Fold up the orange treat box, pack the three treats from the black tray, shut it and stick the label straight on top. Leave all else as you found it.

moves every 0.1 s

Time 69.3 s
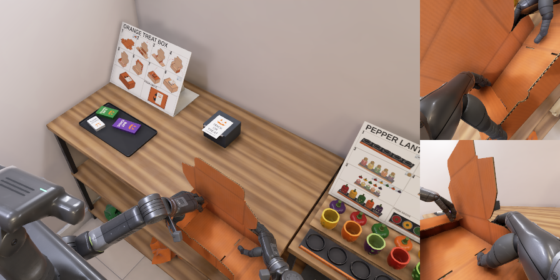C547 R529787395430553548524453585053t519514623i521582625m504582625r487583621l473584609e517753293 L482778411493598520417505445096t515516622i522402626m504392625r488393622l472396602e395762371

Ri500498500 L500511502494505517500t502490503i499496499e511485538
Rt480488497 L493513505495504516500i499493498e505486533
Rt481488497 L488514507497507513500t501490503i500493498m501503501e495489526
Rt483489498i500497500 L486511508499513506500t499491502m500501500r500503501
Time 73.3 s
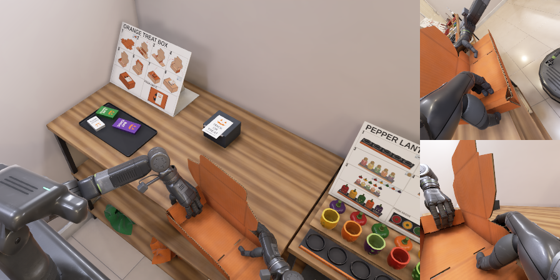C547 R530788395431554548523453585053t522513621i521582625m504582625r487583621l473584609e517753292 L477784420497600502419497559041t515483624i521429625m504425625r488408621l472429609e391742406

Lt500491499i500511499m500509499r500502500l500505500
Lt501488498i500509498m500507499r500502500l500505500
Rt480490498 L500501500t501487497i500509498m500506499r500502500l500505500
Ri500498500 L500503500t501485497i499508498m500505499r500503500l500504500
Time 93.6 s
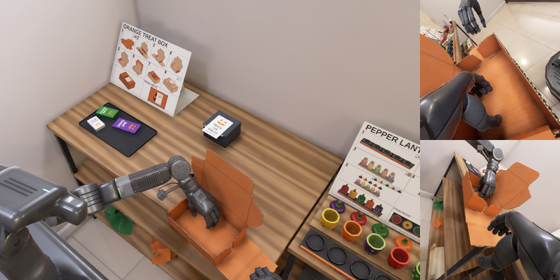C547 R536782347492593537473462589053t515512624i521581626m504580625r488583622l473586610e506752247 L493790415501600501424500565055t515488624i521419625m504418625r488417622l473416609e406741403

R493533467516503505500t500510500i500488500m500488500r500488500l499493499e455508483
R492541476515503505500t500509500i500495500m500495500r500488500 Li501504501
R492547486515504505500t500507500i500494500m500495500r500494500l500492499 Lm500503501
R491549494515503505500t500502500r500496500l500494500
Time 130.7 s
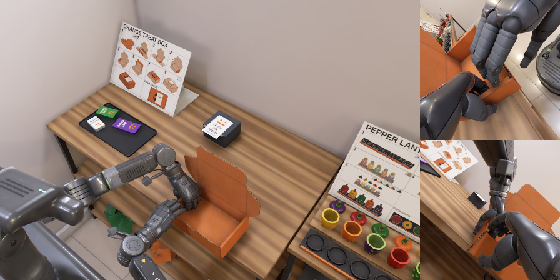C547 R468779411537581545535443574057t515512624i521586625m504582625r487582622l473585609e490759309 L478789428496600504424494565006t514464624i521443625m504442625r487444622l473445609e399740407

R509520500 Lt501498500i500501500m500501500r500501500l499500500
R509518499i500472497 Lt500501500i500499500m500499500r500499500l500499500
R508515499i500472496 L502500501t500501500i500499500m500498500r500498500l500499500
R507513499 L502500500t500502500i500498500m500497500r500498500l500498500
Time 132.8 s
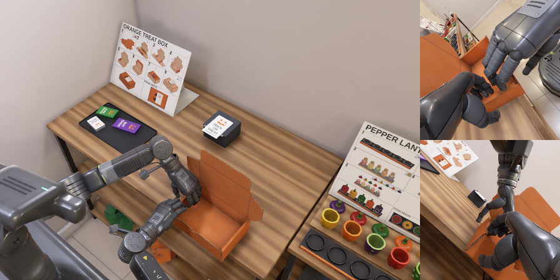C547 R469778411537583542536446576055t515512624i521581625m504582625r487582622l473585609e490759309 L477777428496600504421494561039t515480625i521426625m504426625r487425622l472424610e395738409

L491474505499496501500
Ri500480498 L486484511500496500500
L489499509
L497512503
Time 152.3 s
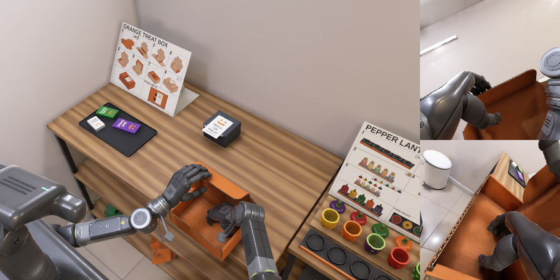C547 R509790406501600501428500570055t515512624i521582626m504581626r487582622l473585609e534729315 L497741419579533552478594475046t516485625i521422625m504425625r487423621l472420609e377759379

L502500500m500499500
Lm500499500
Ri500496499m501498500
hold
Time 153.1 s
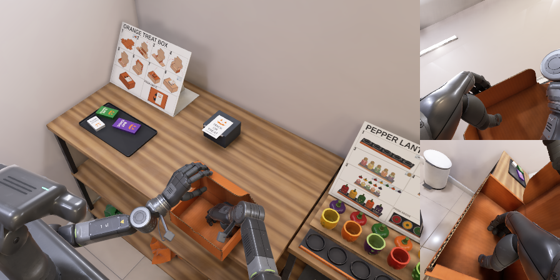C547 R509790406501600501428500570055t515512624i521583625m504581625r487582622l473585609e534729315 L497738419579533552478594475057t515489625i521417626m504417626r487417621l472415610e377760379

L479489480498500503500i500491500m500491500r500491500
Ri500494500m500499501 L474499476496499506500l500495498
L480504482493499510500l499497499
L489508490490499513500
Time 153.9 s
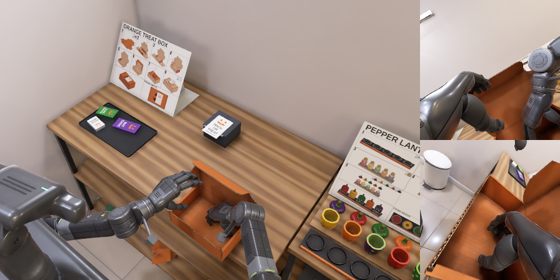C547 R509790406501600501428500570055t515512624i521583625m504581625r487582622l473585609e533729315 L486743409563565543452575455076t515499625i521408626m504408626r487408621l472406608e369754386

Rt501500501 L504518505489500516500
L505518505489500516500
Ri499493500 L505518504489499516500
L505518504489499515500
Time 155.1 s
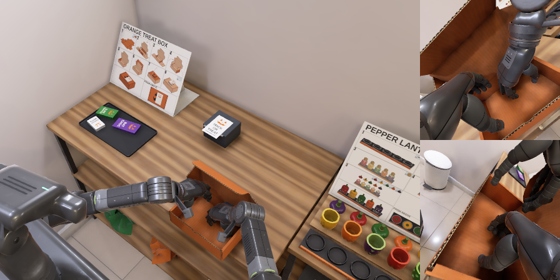C547 R509790406501600501428500570056t515511624i521583625m504581625r487582622l473585609e533729315 L491770415503600503425505434076t515499625i521408626m504408626r487408621l472406608e395746401

L507544507497500504500
L503546504
Rt500500501m501502502 L501535501
R504509492t500501501 L501524500
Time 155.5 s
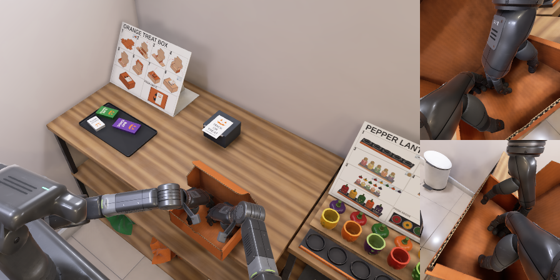C547 R509790406500600501428500570056t515511624i521582625m504581625r487582622l473585609e533729315 L492787417500600500425500433076t515499625i521408626m504408626r487408621l472406608e396749398

R505495489 L500521500
R502479484i500493500e515487489 L500516500
R494462481i501504500m500498500 L498514498t500499500i500498499
R494455478500501499500i501507500m500498498 Lt500493501i500501500m501499501
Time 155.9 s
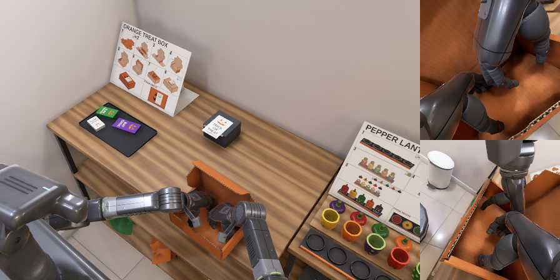C547 R509781400503600498428503570052t515512625i520574625m505583627r487582622l473585609e539725310 L493790418501600501425501433077t515501624i521407626m503411625r487408621l472406608e396749397

R503457478501503500500i501507500m499499498 Lt501490501i500503500
R512467480502506502500i500504500 Lt501491501i500503501
R517481480506511503500t500500499 Lt501493501i500501500
R518493480508515504500 Lt501494501m501499501
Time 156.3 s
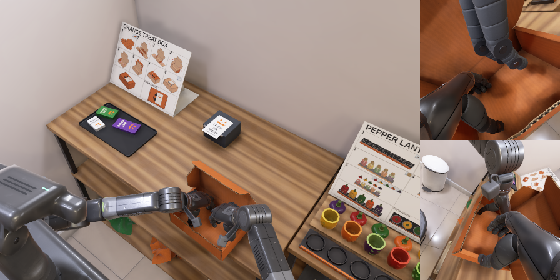C547 R512768390502600503435499576055t515512625i521582625m504582625r487582622l473585609e546721297 L493790418501600501426501433076t514500624i521408626m503410625r487408621l472406608e396749397

R519497480509517504500
R518497482509516503500
R518498484509516503500
R519497486509516504500
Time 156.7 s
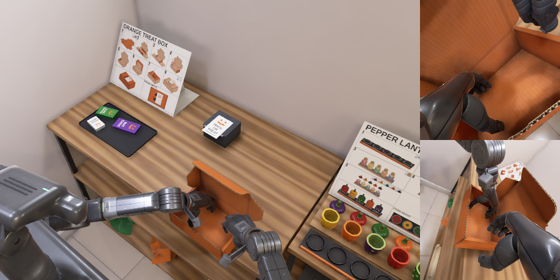C547 R520766383499599517456484588055t515512624i521582625m504582625r487582622l473585609e548722279 L493790418501600501426501433076t514500624i521408626m503410625r487408621l472406608e396749397

R520497487509517504500
R519497488510517503500
R518497489510516503500
R515498491507513503500
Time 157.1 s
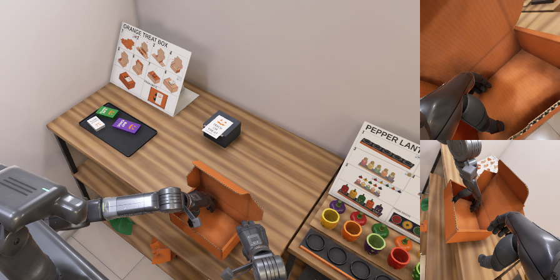C547 R528764377500595531480469593055t515512624i521582625m504582625r487582622l473585609e546721264 L493790418501600501426501433076t514500624i521408626m503410625r487408621l472406608e396749397

R508499496
R502500501501501500500
hold
Lt501493500
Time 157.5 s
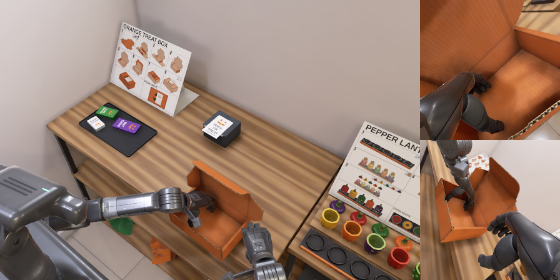C547 R530764376500594535485466593055t515512624i521582625m504582625r487582622l473585609e546721261 L493790418500600501426501433076t514500624i521408625m503410625r487408621l472406608e396749397

R503499499501503501500
R511498495505510502500
R517498494508515503500 Lt501494501
R519499496509516503500 Lt501495501m501499501
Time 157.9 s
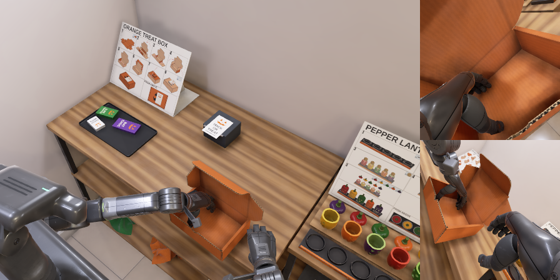C547 R534763374502591541498459591055t515512624i521582625m504582625r487582622l473585609e543724256 L493790418501600501426501433077t514500624i521408625m503410625r487408621l472406608e396749397

R519499503509516503500
R517501511510517503500 Lt501496501
R516503516510517503500 Lm501498501
R515505518509517503500 Li501500500
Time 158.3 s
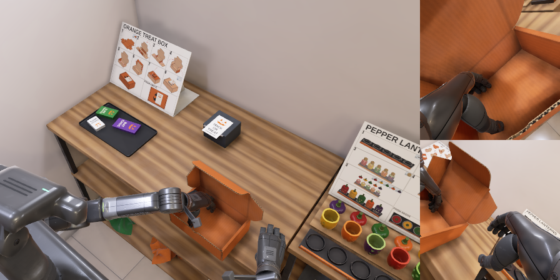C547 R542763378509585552521447582055t515512624i521582625m504582625r487582622l473585609e532738255 L493790418501600501426501433076t514500624i521408625m503410625r487408621l472406608e396749397

R515505519509517503500 Lt501497500
R515504520509517503500
R515504522509517503500
R514504523509517503500
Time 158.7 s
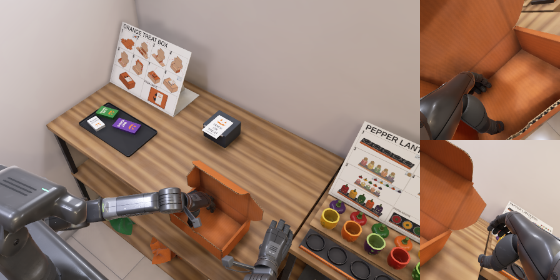C547 R549764386519578560543439566055t515512624i521582625m504582625r487582622l473585609e514754265 L493790418501600501426501433077t514500624i521408625m503410624r487408621l472406608e396749397

R507505525508514502500
R492505532505509501500
R481505528504505499500
R478504510505502496500 Li499500500
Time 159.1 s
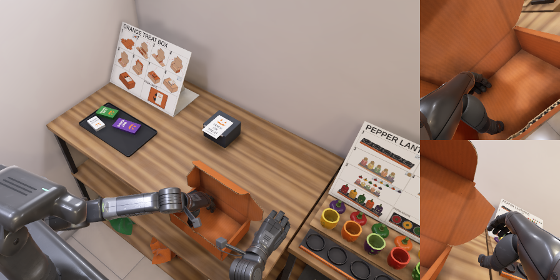C547 R547766397526572564553434553055t515512624i521582625m504582625r487582622l473585609e496763281 L493790418501600501426501433077t514500624i522408625m503410624r487408621l472406608e396749397

R479505491506500493500
R479504483508500492500
R477503483507500494500
R472501487502500498500
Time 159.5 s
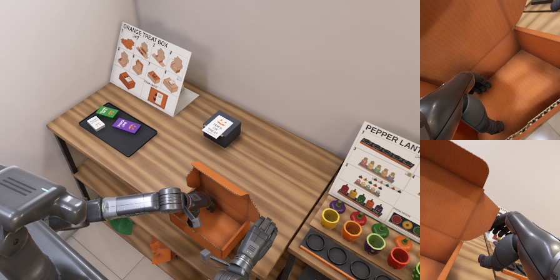C547 R538767391533563570546424546055t515512624i521582625m504582625r487582622l473585609e479766276 L493790418501600501426501433077t514500624i521407625m503410624r487408621l472406608e396749397

R467496494497500504500e478499490
R466492504494501510500e491500499
R468489513492501514500i501500500e504501509
R473489520490501515500e517501520
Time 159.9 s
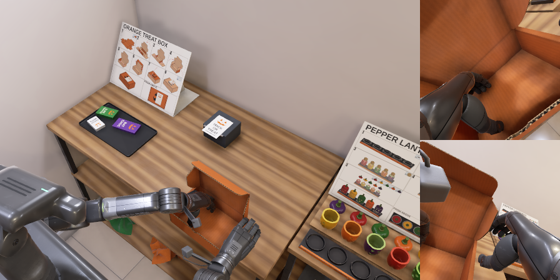C547 R523765391526571565556434550055t515512624i520582625m504582625r487582622l473585609e473766275 L493790417501600501426501433077t514500624i521407625m503410624r487408621l472406608e396749397

R481490526490501515500e526499529
R489492531492501515500i502500500e531497538
R496495535493501514500e535494541
R504499536494501511500e538490538
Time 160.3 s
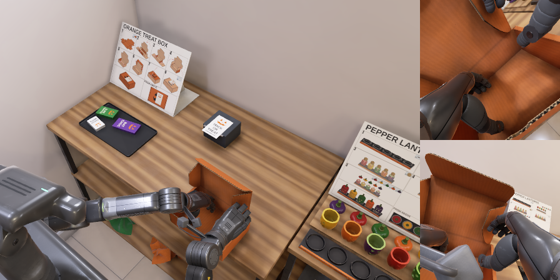C547 R517762402511583555569454556054t515512624i521581625m504582625r487582622l473585609e485765290 L493790418501600501426501433077t514500624i521407625m503410624r487408621l472406608e396749397

R509500529496501507500e533489529
R507501515i500502500e518493513
Ri500502500e505498503
hold
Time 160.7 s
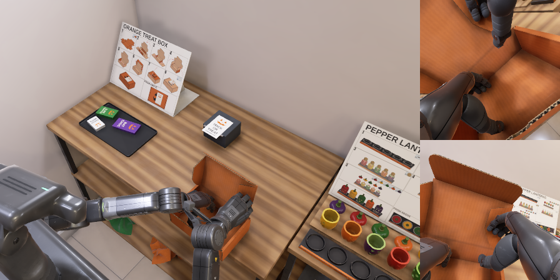C547 R519762409506585552573460556054t515512624i522581625m503582625r487582622l473585609e494762298 L493790418501600501426501433077t514500624i521407625m503410624r487408621l472406608e396749397

Rm501500501
R502500502
Ri499502500
Rm501501500
R499500495500499499500e504501492
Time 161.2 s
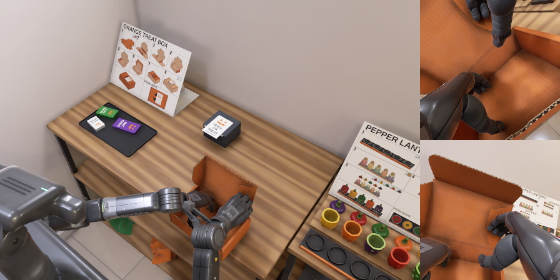C547 R519762409506585552572460556054t515512624i521582625m504581626r487582622l473585609e494762298 L493790418501600501425501433077t514500624i521407625m503410624r487408621l472406608e396749397

R493500481502499496500e512502475
R493501469504499493500m500502500e514502460
R498504464505499489500m499501500e507502452
R506507466507498486500m499500500
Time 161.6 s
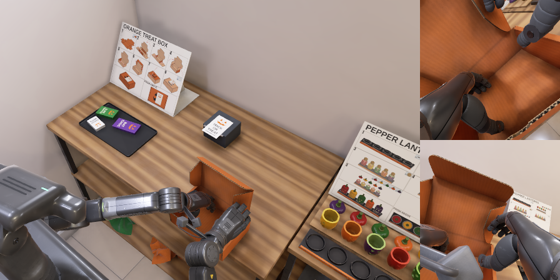C547 R517762398514581557567450555055t515512624i521583625m505582626r487582622l473585609e498763283 L493790418501600501425501433077t515500624i521407625m503410624r487408621l472406608e396749397

R513509472508498485500
R515508481507498488500i500499500
R509505492
hold
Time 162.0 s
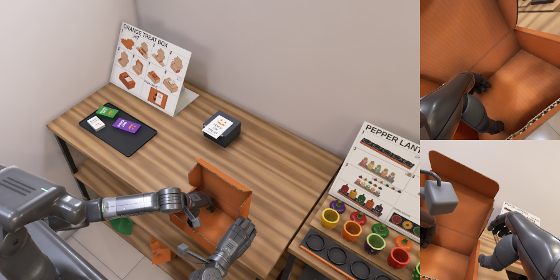C547 R522765389525572564556435551055t515512624i521582625m504582626r487582622l473585609e497762269 L493790418501600501426501433077t514500624i521407625m503410624r487408621l472406608e396749397

hold
hold
R501501501
R502500500499500500500 L497512499
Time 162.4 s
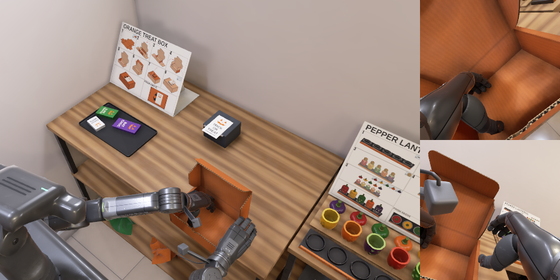C547 R522765390525572564556435551055t515512624i521582625m504582626r487582622l473585609e496762269 L493790418501600501426501433077t514500624i521407625m503410624r487408621l472406608e396749397

R509494492494499501500 L497504499
R516487482488497502500 L499494498
R520485477485495503500 L509491494502496498500
R521486476484495503500 L521493489505493495500t500501500
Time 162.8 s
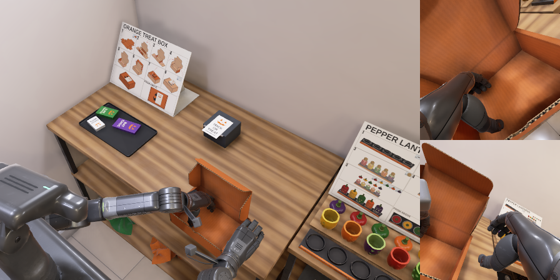C547 R527761383521581554555444562055t515512624i521582625m504582626r487582622l473585609e510757265 L494788417501600501427502432075t515498624i521407625m504408625r487408621l472406608e397750396

R523488477484496503500e549469492 L527498484507491494500
R525490479484496503500e546467494 L527499485507491493500
R527493481484495504500e539467495 L523500497505494495500
R528493483484495504500e533468496 L518500513
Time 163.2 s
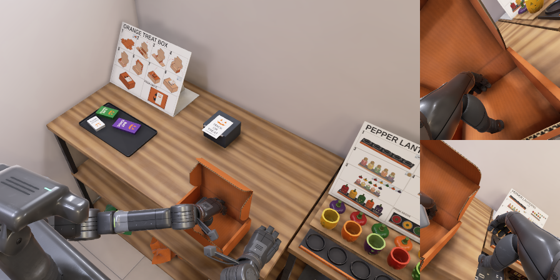C547 R538758373514593535553463576055t515512624i521582625m504582626r487582622l473585609e529743262 L505788412509599511436514424076t515499624i521407625m504408626r487408621l472406608e406753389

R529494484484495503500e529468497 L516498521
R527495485485496503500e524471499 L515499522
R517496490490498502500 L515499521500499500500
R506497496496499501500 L515499520
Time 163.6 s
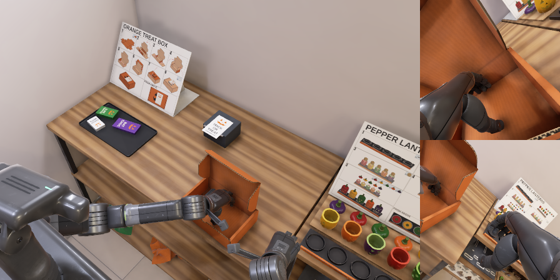C547 R549756366509598516550482585055t515512624i521582625m504582626r487582622l473585609e539732261 L513788421508599511437514424076t515499624i521407625m504408626r487408621l472406608e414748391

R499499499 L515498519
L515498521e518486507
L516498521
L514497519
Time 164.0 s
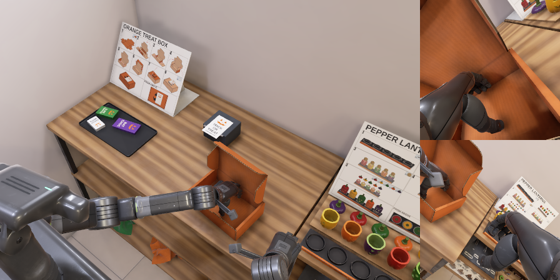C547 R549756366509598515549482585055t515512624i521582625m504582626r487582622l473585609e539732261 L520788430508599511437514424076t515499624i521407625m504408626r487408621l472406608e421743394

L505480509
L493459499500499500500
L481450492
L472456491e479501513
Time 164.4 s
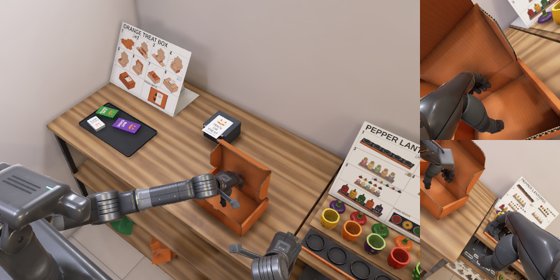C547 R549756366508598516549482585055t515512624i521582625m504582626r487582622l473585609e539732261 L519774431508599511438514423076t515499624i521407625m504408626r487408621l472406608e421741397

L462466491e469504514
L453477493499500500500
L454488505496500497500
L459493518491500493500
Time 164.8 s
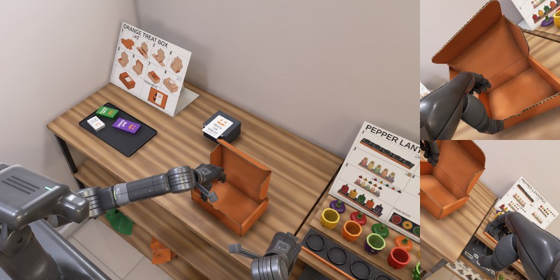C547 R549756366509598516549482585055t515512624i521582625m504582626r487582622l473585609e539732261 L502764430511599510438514423076t515499624i521407625m504408626r487408621l472406608e405743402

L464496525488499491500
L466497527487499489500
L468498527486499488500
L468497527486499488500
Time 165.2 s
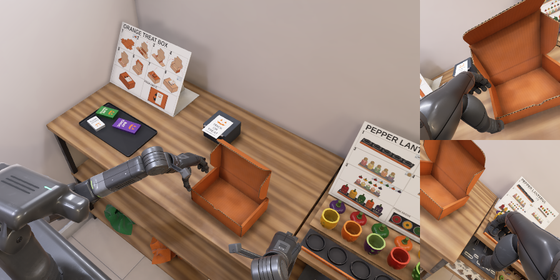C547 R549756366509598516549482585055t515512624i521582625m504582626r487582622l473585609e539732261 L488762440526596491441509420076t515499624i521407625m504408626r487408621l472406608e389744404

L470497529486499488500
L475498531486499488500
L484499534486498489500
L492499535487498489500
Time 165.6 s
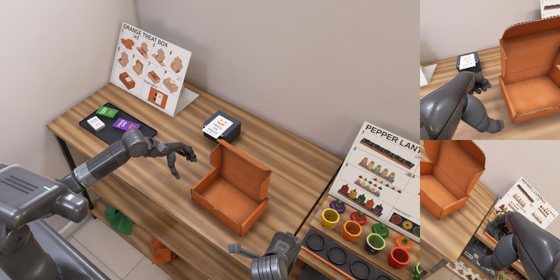C547 R549756366509598516549482585055t515512624i521582625m504582626r487582622l473585609e539732261 L479762452542586473443502418076t515499624i521407625m504408626r487408621l472406608e379742406

L497499524492499492500
L499499509
hold
hold
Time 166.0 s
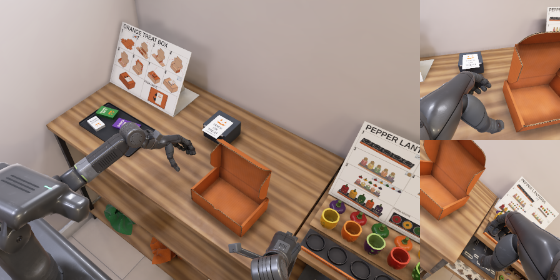C547 R549756366509598515549482585055t515512624i521582625m504582626r487582622l473585609e539732261 L478761459549581467444500417076t515499624i521407625m504408626r487408621l472406608e381740407

hold
hold
R499499500 L499500499
L498499498
